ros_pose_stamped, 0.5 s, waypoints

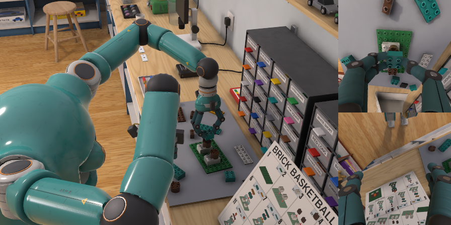R 366 -102 276, 0 1 -100, 9 100 1, 126, tips 0 -75 146, 12 74 147, -12 74 147. L 476 314 93, 6 -12 -99, 91 41 0, 25, tips 0 21 145, 12 -22 146, -12 -21 146. Base. Camera 446 -827 955, -8 82 -57, 100 9 -1
right_pose: {position: {x: 0.3663, y: -0.1022, z: 0.2765}, orientation: {x: -0.046, y: -0.999, z: -0.004, w: 0.000}}
right_gripper: {position: 0.1261}
right_thumb: {thumb_x: 0.0000, thumb_y: -0.0749, thumb_z: 0.1456}
right_index: {index_x: 0.0115, index_y: 0.0736, index_z: 0.1467}
right_middle: {middle_x: -0.0115, middle_y: 0.0736, middle_z: 0.1467}
left_pose: {position: {x: 0.4762, y: 0.3143, z: 0.0934}, orientation: {x: 0.540, y: 0.839, z: -0.035, w: 0.057}}
left_gripper: {position: 0.0252}
left_thumb: {thumb_x: 0.0000, thumb_y: 0.0208, thumb_z: 0.1446}
left_index: {index_x: 0.0115, index_y: -0.0218, index_z: 0.1460}
left_middle: {middle_x: -0.0115, middle_y: -0.0213, middle_z: 0.1462}
base: {forward: 0.0000, left: 0.0000, turn_left: 0.000}

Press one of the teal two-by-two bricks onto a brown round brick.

right_pose: {position: {x: 0.3672, y: -0.1017, z: 0.2765}, orientation: {x: -0.046, y: -0.999, z: -0.004, w: 0.000}}
left_pose: {position: {x: 0.4756, y: 0.3126, z: 0.0915}, orientation: {x: 0.541, y: 0.838, z: -0.037, w: 0.058}}
left_gripper: {position: 0.0000}
left_thumb: {thumb_x: 0.0000, thumb_y: -0.0057, thumb_z: 0.1319}
left_index: {index_x: 0.0115, index_y: 0.0002, index_z: 0.1376}
left_middle: {middle_x: -0.0115, middle_y: 0.0018, middle_z: 0.1373}
base: {forward: -0.0007, left: 0.0001, turn_left: 0.000}
